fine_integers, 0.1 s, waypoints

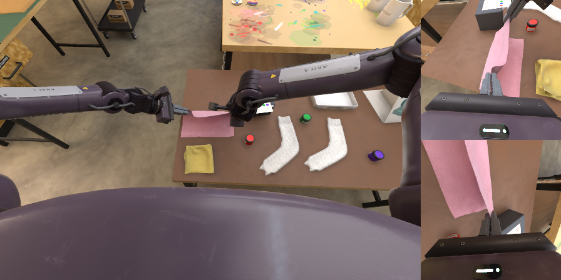R 537 -74 85, 54 0 -84, 84 0 54, 2. L 532 130 84, 32 -67 -67, -95 -22 -23, 2. Base. Camera 119 4 658, 45 2 -89, 5 -100 0
53657,-7421,8467,19020,18981,5558,179,53236,13038,8360,19671,-17172,10607,212,0,0,0

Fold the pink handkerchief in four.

51776,-7263,6790,18943,18928,5642,16,50810,13021,6825,20033,-17322,10783,0,11,0,-5
